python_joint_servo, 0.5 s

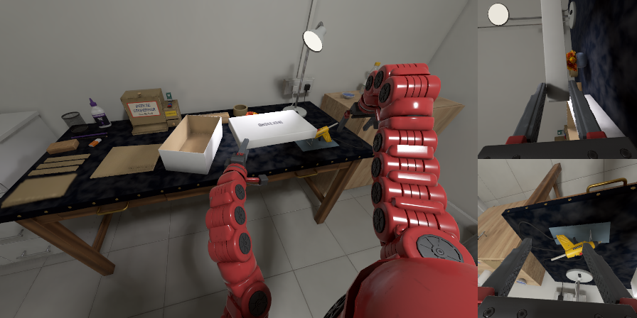R joints 68 35 -18 10 5 -37 -7, 638 -591 188, 39 -31 -87, 37 91 -16, 80. L joints -30 10 -28 32 -34 -20 57, 645 -161 166, 89 -45 -6, -7 -1 -100, 35. Torso joints 412. Camera 166 -22 538, 74 -17 -65, -23 -97 0
right.servo_j([1.185, 0.609, -0.322, 0.166, 0.082, -0.641, -0.118])
right.gripper.move(0.080)
left.servo_j([-0.516, 0.173, -0.493, 0.562, -0.587, -0.354, 1.001])
left.gripper.move(0.035)
torso.move(0.412)

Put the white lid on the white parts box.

right.servo_j([1.184, 0.610, -0.322, 0.166, 0.083, -0.640, -0.117])
left.servo_j([-0.617, 0.192, -0.474, 0.529, -1.191, -0.286, 1.490])
left.gripper.move(0.000)
